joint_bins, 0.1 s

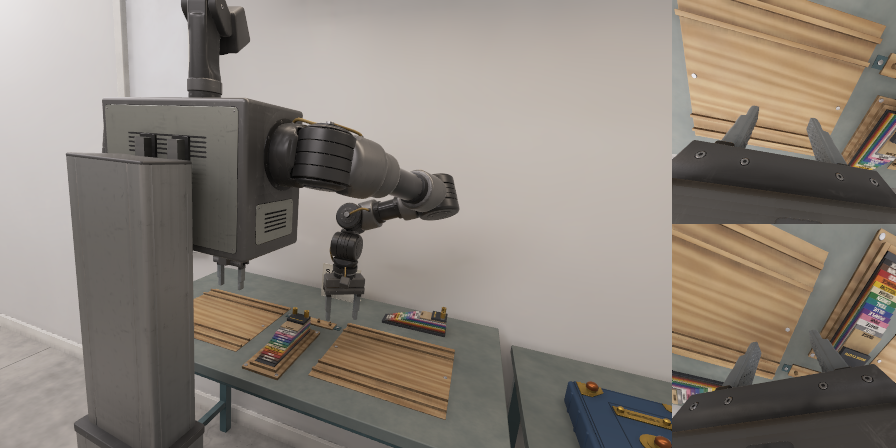R joints 78 27 -113 119 -70 -23 143, 381 -187 970, 0 0 -100, -60 80 0, 68. L joints 82 31 -119 120 -63 -22 -1, 380 221 973, 0 0 -100, 6 -100 0, 68. Torso joints 934. Base. Camera -495 -549 1437, 89 41 -21, 43 -90 7

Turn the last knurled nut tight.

done
